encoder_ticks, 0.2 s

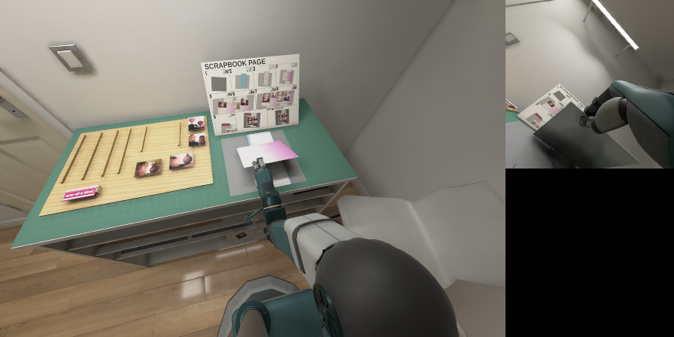R joints -90 32 130 -89 0, 47 589 94, 0 94 -34, 0 34 94, 0, tips 15 40 124, 21 49 125, 5 50 125. Torso joints 485. Base. Head 77 55. Camera -44 244 576, 13 56 -82, 98 -22 0
1026,2413,3530,1031,2048,0,15,40,124,21,49,125,5,50,125,485,0,0,2048,2927,2673

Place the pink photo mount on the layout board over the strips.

1027,2414,3529,1031,2048,0,15,40,124,21,50,125,5,51,125,485,0,0,2048,2927,2673
